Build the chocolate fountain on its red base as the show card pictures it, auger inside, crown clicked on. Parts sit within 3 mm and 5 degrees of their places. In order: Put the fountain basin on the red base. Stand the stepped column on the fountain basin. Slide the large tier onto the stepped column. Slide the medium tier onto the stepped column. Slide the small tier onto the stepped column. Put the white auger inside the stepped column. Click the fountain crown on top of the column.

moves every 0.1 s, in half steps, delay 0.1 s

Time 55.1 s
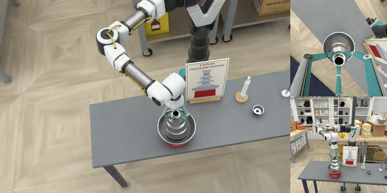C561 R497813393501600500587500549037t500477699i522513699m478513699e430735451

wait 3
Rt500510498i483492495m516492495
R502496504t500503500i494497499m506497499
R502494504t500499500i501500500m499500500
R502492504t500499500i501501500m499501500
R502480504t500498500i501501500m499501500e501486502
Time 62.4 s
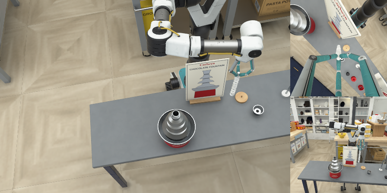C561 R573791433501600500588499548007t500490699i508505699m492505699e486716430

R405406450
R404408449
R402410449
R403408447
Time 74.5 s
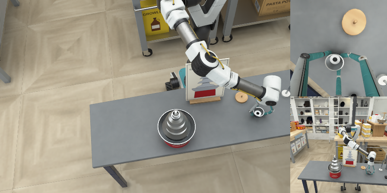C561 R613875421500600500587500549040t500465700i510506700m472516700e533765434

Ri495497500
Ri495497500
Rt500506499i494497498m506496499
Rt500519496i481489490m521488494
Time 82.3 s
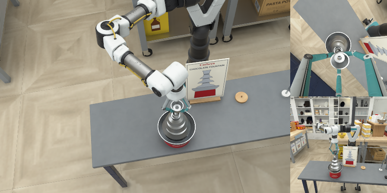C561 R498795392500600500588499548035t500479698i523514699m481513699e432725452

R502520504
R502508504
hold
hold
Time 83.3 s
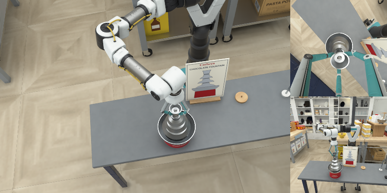C561 R497801392500600500587500549035t500479698i523514699m480513699e431727452

R502510504498500501500
R502512504
R502512504
R502512504
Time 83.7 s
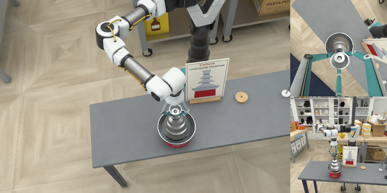C561 R497803392500600500587500549035t500479698i523514699m480513699e431727452

R504512503
R504512503
R504512503
R501514502
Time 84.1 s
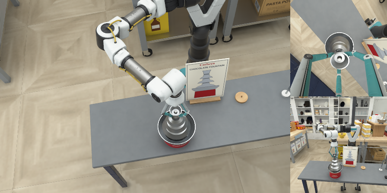C561 R497805392500600500587500549035t500479698i522514699m480513699e431727451

R501512502t500524492i460480482m540480481
R502512504
R502512504
R502512504
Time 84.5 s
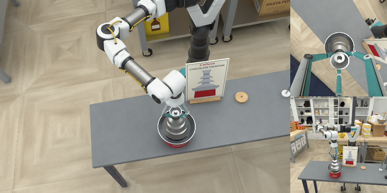C561 R497808392500600500587500549035t500479698i522514699m480513699e431728451

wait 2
Rt500521494i466483486m534483485
R499506503t500509498i485493496m515492496
R499504503t500499500i500500501m500500501
R499500503t500499500i501500500m499500500
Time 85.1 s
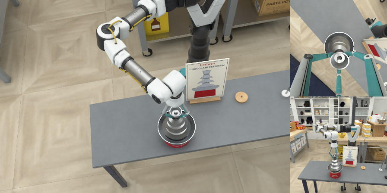C561 R498808392500600500587500549036t500478698i523514699m480513699e431729451

R499488503t500498500i501501500m499501500
R501470502t500498500i501501500m499501500
R502440504t500496500i503502500m497502500
R503416505t500489501i509505500m489505500
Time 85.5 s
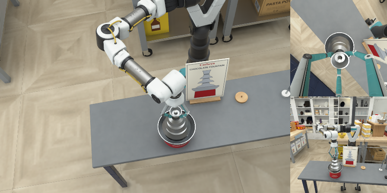C561 R497804392500600500587500549045t500474698i527517699m476516700e431727452

R501396511t500483501i515508500m483508499
R500384518t500478500i519509499m480510498
R498394528t500484500i512506500m487507499e493464519
R495410531t500493500i503502500m496503500
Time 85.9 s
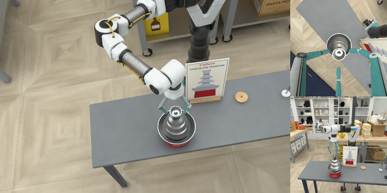C561 R497789393500600499587500549088t500452699i545526699m456525699e431724453

R496434529m501499501
R498454523m502499501
R501472515i499499500
R500484509
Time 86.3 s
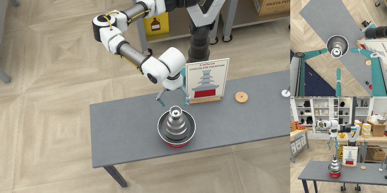C561 R496778398500600499587500549090t500449699i545526699m455526700e430719456

hold
hold
hold
hold
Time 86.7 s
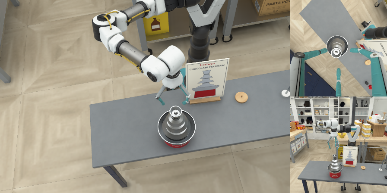C561 R496777398500600500587500549090t500449699i545526699m456526700e430719456

hold
hold
hold
hold
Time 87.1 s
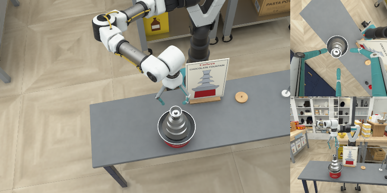C561 R496777398500600500587500549090t500449699i545526699m456526700e430719456

hold
hold
hold
hold
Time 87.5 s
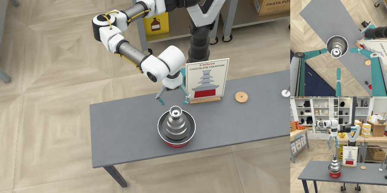C561 R496777398500600500587500549090t500449699i545526699m456526700e430719456

done
